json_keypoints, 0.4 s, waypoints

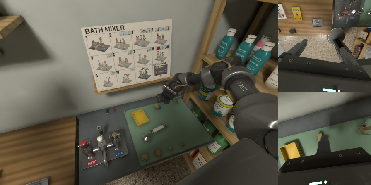R 616 -469 71, 43 -7 -90, -17 -99 0, 0. L 400 270 531, 0 0 -100, -39 -92 0, 110. Base. Head -27 43. Camera 123 -38 761, 65 -33 -69, -46 -89 0
{"right": {"points": [564.6, -459.7, 179.4, 617.9, -458.7, 71.4, 614.5, -478.4, 71.4]}, "left": {"points": [399.6, 270.7, 651.3, 374.1, 210.6, 531.4, 425.0, 330.3, 531.2]}, "base": [0.0, 0.0, 0.000], "head": [-0.476, 0.757]}

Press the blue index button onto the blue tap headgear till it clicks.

{"right": {"points": [573.9, -462.0, 169.9, 627.2, -460.9, 61.9, 623.7, -481.1, 61.9]}, "left": {"points": [399.9, 270.9, 651.2, 374.4, 210.8, 531.3, 425.3, 330.5, 531.0]}, "base": [0.2, 0.0, 0.000], "head": [-0.474, 0.758]}
